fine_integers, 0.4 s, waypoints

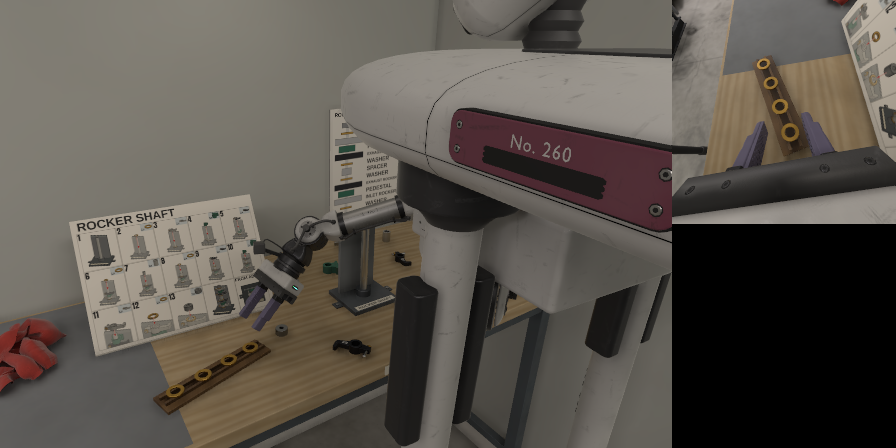R 661 185 91, -13 69 -71, 98 19 1, 48. Base. Camera -169 405 654, 83 -42 -38, -45 -89 1
66068,18539,9142,-15630,-19025,-6544,4790,0,0,0

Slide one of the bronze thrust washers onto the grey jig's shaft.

66094,19090,5878,-15633,-19027,-6541,4790,-5,-5,0
